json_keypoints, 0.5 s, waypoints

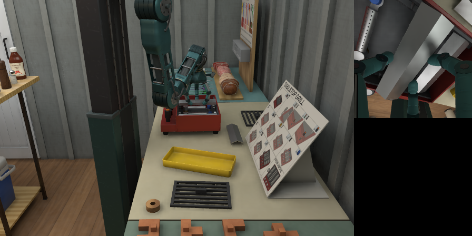R 163 300 118, 4 -13 -99, 25 -96 13, 61, tips 0 -45 153, 31 18 151, -30 18 152. Base. Camera 473 -1065 627, -27 88 -39, 96 28 -3
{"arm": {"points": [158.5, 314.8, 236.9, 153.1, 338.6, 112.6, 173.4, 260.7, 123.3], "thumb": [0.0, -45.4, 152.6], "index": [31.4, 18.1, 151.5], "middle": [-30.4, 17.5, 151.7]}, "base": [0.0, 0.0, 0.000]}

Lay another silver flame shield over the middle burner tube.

{"arm": {"points": [159.7, 313.0, 212.9, 154.1, 330.1, 89.8, 171.2, 267.1, 97.8], "thumb": [0.0, -28.6, 149.6], "index": [29.3, 8.1, 150.2], "middle": [-25.3, 6.5, 149.5]}}
